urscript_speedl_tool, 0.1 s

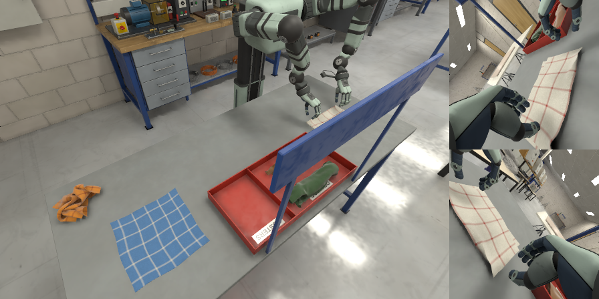R 424 701 916, 8 99 -10, 73 -12 -68, 26, tips 13 20 104, 18 59 105, 4 58 106, -10 59 102. L 600 705 1022, 3 99 -11, -17 11 98, 30, tips 13 -18 104, 18 -61 105, 4 -61 105, -10 -61 102. Base. Camera 770, -1 72 69, 100 1 0

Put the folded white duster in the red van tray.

speedl(in_tool([-0.038, -0.010, -0.030, 0.10, 0.07, -0.29]), a=5) # right
rq_move(173) # right
set_thumb([0.000, 0.000, 0.000]) # right
set_index([0.000, 0.000, 0.000]) # right
set_middle([0.000, 0.000, 0.000]) # right
set_ring([0.000, 0.000, 0.000]) # right
speedl(in_tool([0.016, -0.040, -0.019, -0.09, 0.06, 0.65]), a=5) # left
rq_move(161) # left
set_thumb([0.000, 0.000, 0.000]) # left
set_index([0.000, 0.000, 0.000]) # left
set_middle([0.000, 0.000, 0.000]) # left
set_ring([0.000, 0.000, 0.000]) # left
set_base([0.000, 0.000, 0.00])
